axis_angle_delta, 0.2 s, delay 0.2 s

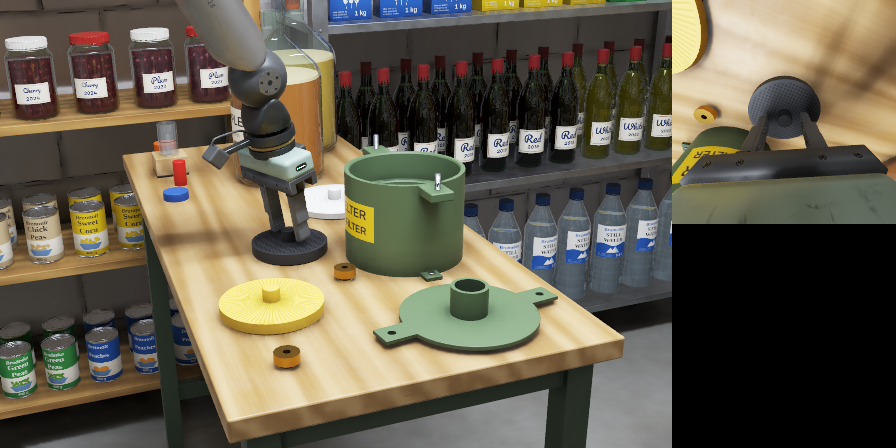R 563 219 40, 17 7 -98, -39 92 0, 46. Camera 271 -858 462, 30 89 -35, 94 -33 -2

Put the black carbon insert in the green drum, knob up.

position: 0.0 0.0 -0.5; rotation: -0.53 0.85 -0.03 0.7
